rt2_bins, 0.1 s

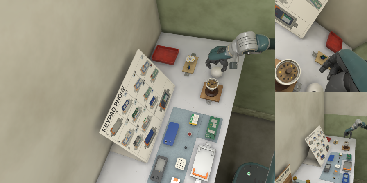R 436 -322 118, 1 0 -100, 100 1 1, 28, tips 14 17 125, 15 77 126, 6 43 74, -10 40 66, -21 39 60. Base. Camera 249 381 1148, 39 -38 -84, -87 -45 -20

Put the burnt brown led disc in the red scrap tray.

0 127 141 130 128 128 133 216 128 130 128 128 127 128 128 128 128 128 128 128 128 128 128 128 128 128
